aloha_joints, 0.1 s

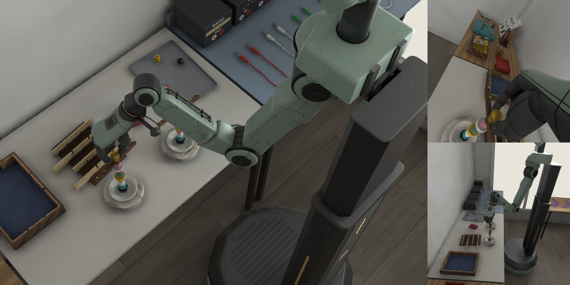R joints -35 16 118 19 -101 -22, 453 364 254, -1 0 -100, 40 92 -1, 7, tips 12 37 149, 26 75 151, 8 53 85, -13 50 75. Torso joints 701. Base. Camera -325 785 1726, 35 -38 -85, -71 -70 2
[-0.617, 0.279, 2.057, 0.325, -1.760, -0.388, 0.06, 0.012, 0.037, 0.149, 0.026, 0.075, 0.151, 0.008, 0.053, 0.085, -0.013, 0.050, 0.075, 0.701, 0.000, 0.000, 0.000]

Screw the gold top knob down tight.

[-0.618, 0.279, 2.060, 0.324, -1.762, -0.387, 0.00, 0.022, 0.045, 0.147, 0.022, 0.067, 0.149, 0.008, 0.053, 0.085, -0.013, 0.050, 0.075, 0.701, 0.000, 0.000, 0.000]
